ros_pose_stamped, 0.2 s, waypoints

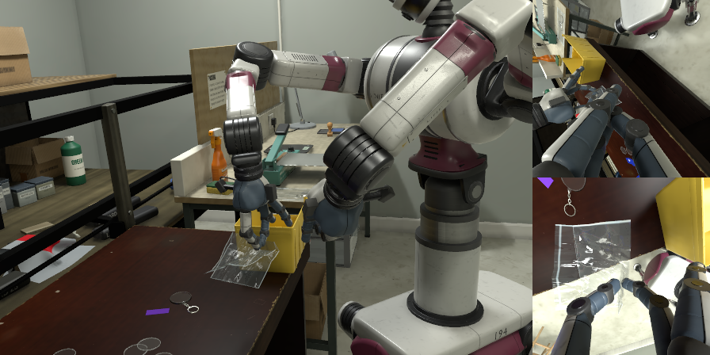R 554 -48 872, -10 -2 -100, -87 -49 9, 0, tips 0 -10 146, 23 94 136, 0 8 148, -23 91 138. L 541 169 951, -17 -64 -74, 20 72 -67, 0, tips 0 -25 136, 23 -9 156, 0 -33 156, -23 -9 156. Camera 989 828 1292, -45 -85 -28, -88 48 -6
right_pose: {position: {x: 0.5543, y: -0.0482, z: 0.8720}, orientation: {x: 0.862, y: -0.505, z: -0.037, w: 0.031}}
right_gripper: {position: 0.0000}
right_thumb: {thumb_x: 0.0000, thumb_y: -0.0096, thumb_z: 0.1457}
right_index: {index_x: 0.0230, index_y: 0.0940, index_z: 0.1365}
right_middle: {middle_x: 0.0000, middle_y: 0.0075, middle_z: 0.1481}
right_ring: {ring_x: -0.0230, ring_y: 0.0912, ring_z: 0.1380}
left_pose: {position: {x: 0.5405, y: 0.1692, z: 0.9511}, orientation: {x: -0.123, y: -0.926, z: 0.354, w: 0.045}}
left_gripper: {position: 0.0000}
left_thumb: {thumb_x: 0.0000, thumb_y: -0.0255, thumb_z: 0.1359}
left_index: {index_x: 0.0230, index_y: -0.0088, index_z: 0.1559}
left_middle: {middle_x: 0.0000, middle_y: -0.0326, middle_z: 0.1555}
left_ring: {ring_x: -0.0230, ring_y: -0.0092, ring_z: 0.1556}

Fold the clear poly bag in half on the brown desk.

right_pose: {position: {x: 0.5448, y: -0.0373, z: 0.8721}, orientation: {x: 0.820, y: -0.566, z: -0.058, w: 0.051}}
right_thumb: {thumb_x: 0.0000, thumb_y: -0.0037, thumb_z: 0.1432}
right_index: {index_x: 0.0230, index_y: 0.0965, index_z: 0.1344}
right_middle: {middle_x: 0.0000, middle_y: -0.0024, middle_z: 0.1436}
right_ring: {ring_x: -0.0230, ring_y: 0.0912, ring_z: 0.1381}
left_pose: {position: {x: 0.5407, y: 0.1694, z: 0.9509}, orientation: {x: -0.123, y: -0.926, z: 0.354, w: 0.045}}
left_thumb: {thumb_x: 0.0000, thumb_y: -0.0318, thumb_z: 0.1301}
left_index: {index_x: 0.0230, index_y: -0.0095, index_z: 0.1559}
left_middle: {middle_x: 0.0000, middle_y: -0.0188, middle_z: 0.1544}
left_ring: {ring_x: -0.0230, ring_y: -0.0093, ring_z: 0.1556}
